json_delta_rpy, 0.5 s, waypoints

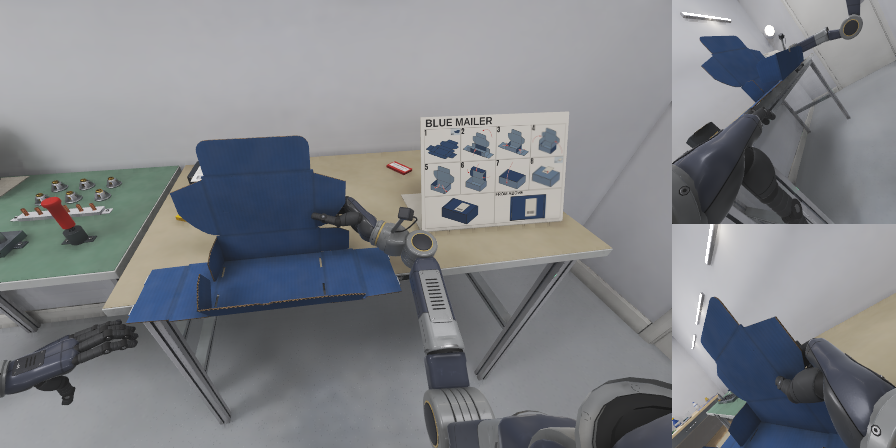R 620 -108 976, 12 99 -6, 96 -10 28, 0, tips 17 48 122, 21 61 125, 4 56 125, -12 52 121, -27 57 109. L 483 362 772, 16 -47 -87, -27 82 -50, 96, tips 15 36 106, 21 -130 107, 4 -130 108, -13 -131 105, -31 -125 83. Base. Camera 115 -20 1361, 76 -20 -62, -26 -97 0

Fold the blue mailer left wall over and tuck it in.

{"right": {"position": {"x": 0.2, "y": 1.1, "z": -9.3}, "rotation": {"roll": -0.4, "pitch": 0.9, "yaw": 0.2}, "thumb": {"thumb_x": -8.9, "thumb_y": 19.0, "thumb_z": -11.0}, "index": {"index_x": -0.8, "index_y": -16.0, "index_z": -5.9}, "middle": {"middle_x": 0.7, "middle_y": -10.3, "middle_z": -5.2}, "ring": {"ring_x": 0.6, "ring_y": -2.8, "ring_z": -1.1}, "little": {"little_x": -0.2, "little_y": 0.2, "little_z": 0.0}}, "left": {"position": {"x": 9.3, "y": -25.9, "z": 1.7}, "rotation": {"roll": 0.1, "pitch": -0.1, "yaw": 0.1}, "thumb": {"thumb_x": -0.1, "thumb_y": 0.2, "thumb_z": -0.1}, "index": {"index_x": -0.1, "index_y": -0.2, "index_z": -0.1}, "middle": {"middle_x": 0.1, "middle_y": -0.2, "middle_z": -0.1}, "ring": {"ring_x": 0.1, "ring_y": -0.3, "ring_z": 0.1}, "little": {"little_x": 0.1, "little_y": 0.4, "little_z": 0.6}}}
